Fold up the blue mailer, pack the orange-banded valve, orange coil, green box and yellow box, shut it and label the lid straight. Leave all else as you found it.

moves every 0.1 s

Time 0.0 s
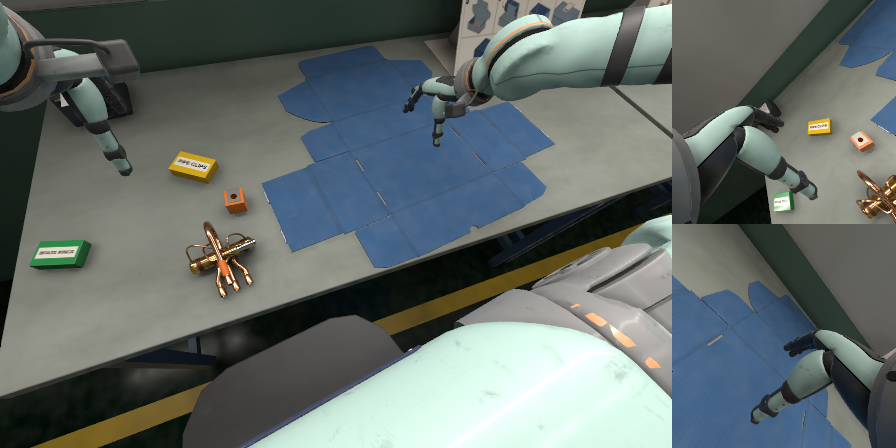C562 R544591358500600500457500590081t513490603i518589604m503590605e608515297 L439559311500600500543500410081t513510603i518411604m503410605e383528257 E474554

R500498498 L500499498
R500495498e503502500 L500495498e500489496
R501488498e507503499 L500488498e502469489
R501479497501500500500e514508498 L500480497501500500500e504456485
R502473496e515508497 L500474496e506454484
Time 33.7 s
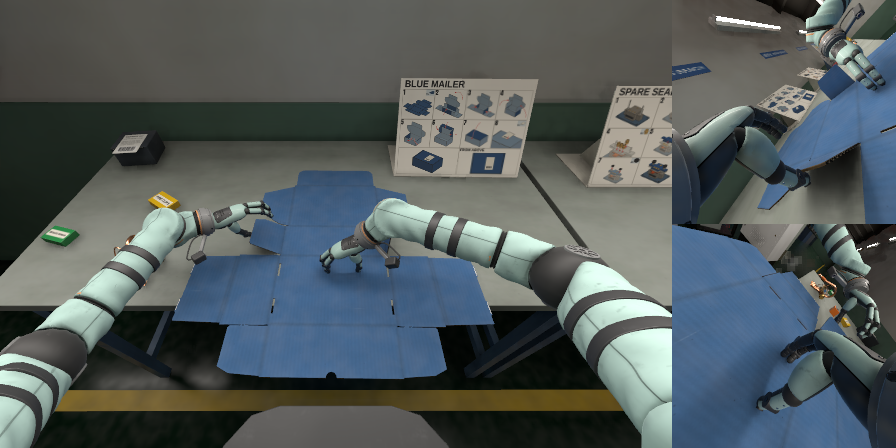C548 R501643345500600501400500501061t512501605i517575605m503575605e579583303 L449628370553579531432561460062t512499604i517424605m503424605e397599280 E500545

Rt501511500i500493500m500497500 L537481503
Rt501512500 L541490502500500500500t502497501
Rt501510501i500495501m500499501 L542501501
Rt500508501i500497501 L540510501
Rt500506501i500498501m500500501 L534518501e520508506
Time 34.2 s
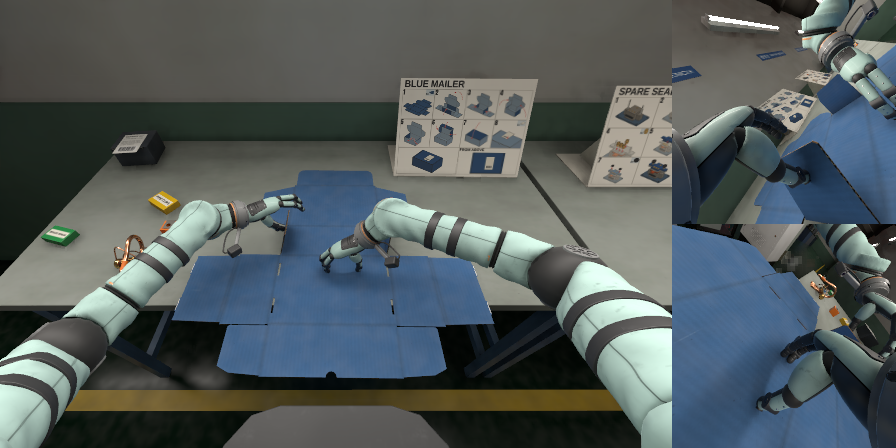C548 R500643345499600501400499501061t513501604i517575605m503575605e578583303 L470626371553579531432561460060t513496605i517424605m503424605e403600284 E500545

Rt500505500 L526523500
L517521501t501500500
Rt500507500i500496500m500499500 L509517501
Ri500497500 L504509500t500501499
Rt500505501i500498500
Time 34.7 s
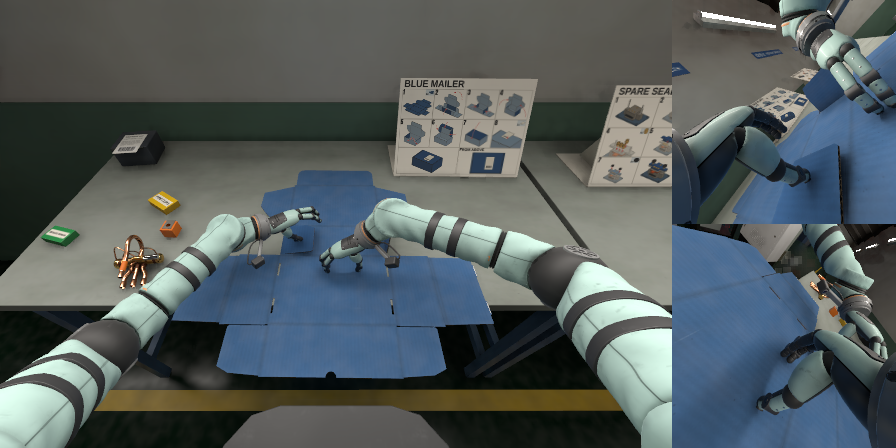C548 R500643345499600501400499501062t513501604i517575605m503575605e578583303 L478635371553579531432561460059t513496605i517424605m503424605e411604284 E500545

Rt500504501m500500501
Ri500499501 Lt500502500
Rt500503501
Rt500503500
Rt500504500 Lt500502500
Rt500508500i500496500m500498500 L500500501t500502500
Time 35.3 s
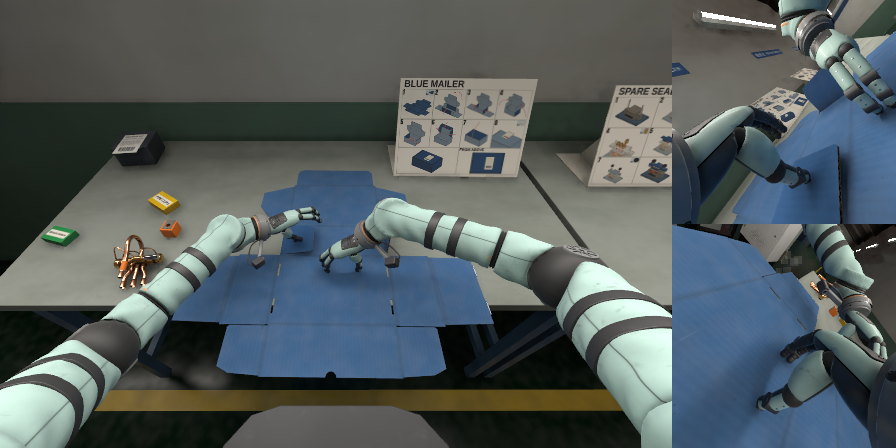C548 R500643345499600501400499501061t513501604i517575606m503575605e578583303 L478635371553579531432561460060t513496604i517424605m503424605e411604284 E500545

Rt500510500i500495500 Lt500503500
Rt500508501i500496500
Rt500506501i500497500m500499501
Rt500505500i500498500
Rt500504500i500499500
Rt500503500m500500501
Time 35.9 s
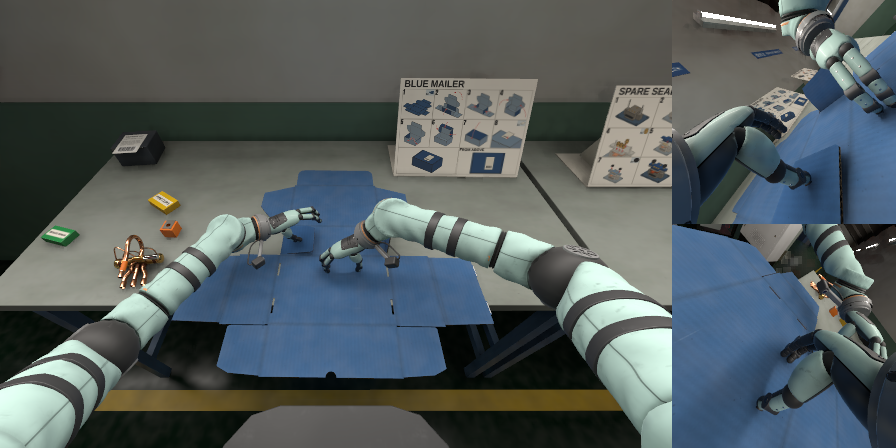C548 R500643345499600501400499501062t513501604i517575605m503575605e578583303 L478635371553579531432561460062t513498605i517424605m503424605e411604284 E500545

L500500502t500501500
L500501503
Rm500501501
Rt500502501i500500501
Lt499500500
hold
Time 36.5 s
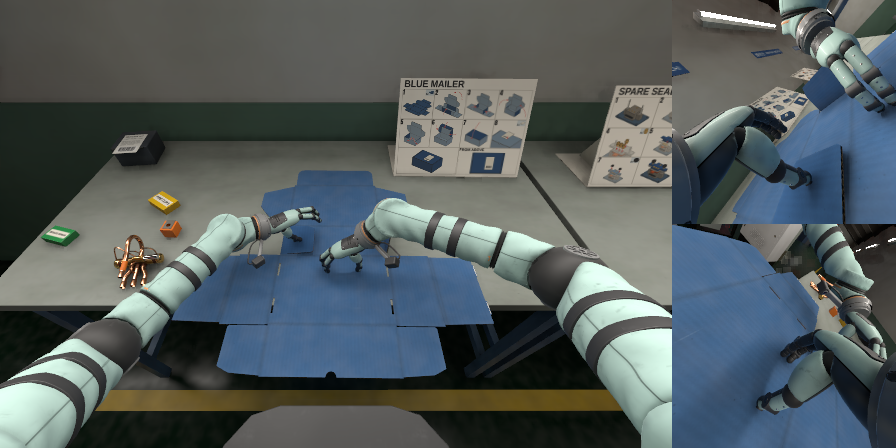C548 R500643346499600501400499501061t513501604i517575606m503575605e578583303 L478636371553579531432561460062t513498605i517424605m503424605e411604285 E500545

L500497501t499501500i500498500m500498500
Rt500505500i500498500m500499500 L499482502500501500500
Rt500509500i500495500m500498500 L495466502t499502499i500499500
Rt500511500i500494500 L484459500499501501500
Rt500510500i500495500 L474459496t500501500
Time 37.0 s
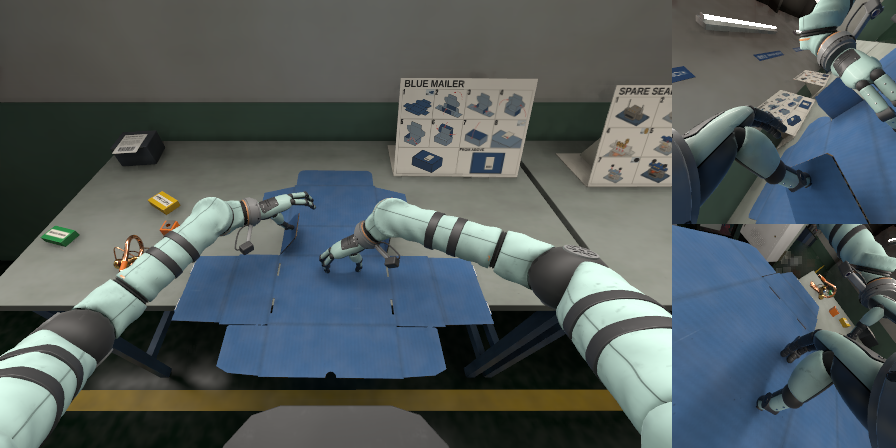C548 R500643345499600501400499501061t513501604i517575605m503575605e578583303 L473621371552580530431560461065t512500604i517422605m503423605e404598286 E500545

Rt500508500i500496500 L473462486499499502500t500500501
Rt500506501i500497501m500499501 L479469476498498503500e458474485
Rt500505501i500498501m500500501 L490484463498496502500e460477479
Rt500504501 L499499452498495502500
Ri500499500 L503506448498495501500
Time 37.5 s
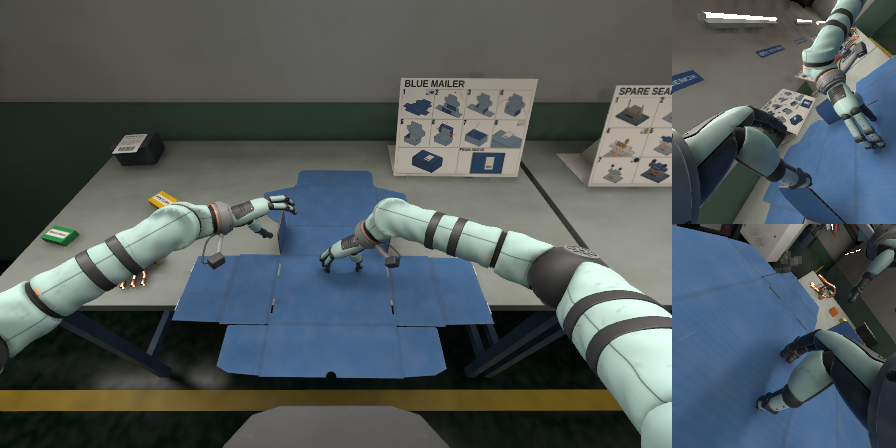C548 R500643346499600501400499501061t513501604i518575606m503575605e578583303 L466612352546583532431556454065t512500605i517422605m503422605e383585277 E500545

Rt500503500 L504508447499495501500e480502465
Rt500505500i500498500 L504511447499496501500e493525456
L504513449498495500500e500534449
Rt500504500i500499500 L503514450498494501500
Rt500504501 L502514450499494501500
